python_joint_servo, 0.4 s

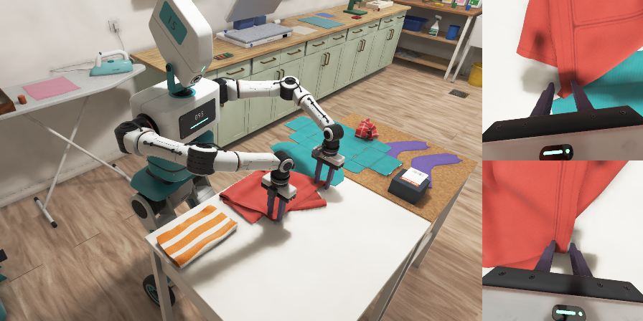R joints 98 1 -113 69 -74 72 -15, 498 22 165, 0 0 -100, 98 -18 0, 36. L joints 97 40 -112 69 101 -76 -73, 567 311 168, 0 0 -100, -98 18 0, 43. Torso joints 324. Base. Camera 903 -832 1099, -45 67 -59, 82 58 3
right.servo_j([1.705, 0.015, -1.968, 1.212, -1.292, 1.260, -0.265])
right.gripper.move(0.036)
left.servo_j([1.687, 0.693, -1.957, 1.207, 1.770, -1.318, -1.281])
left.gripper.move(0.043)
torso.move(0.324)
base.move(0.000, 0.000, 0.000)

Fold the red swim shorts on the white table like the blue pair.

right.servo_j([1.710, 0.020, -1.970, 1.246, -1.297, 1.252, -0.238])
right.gripper.move(0.017)
left.servo_j([1.691, 0.723, -1.960, 1.256, 1.757, -1.306, -1.261])
left.gripper.move(0.016)
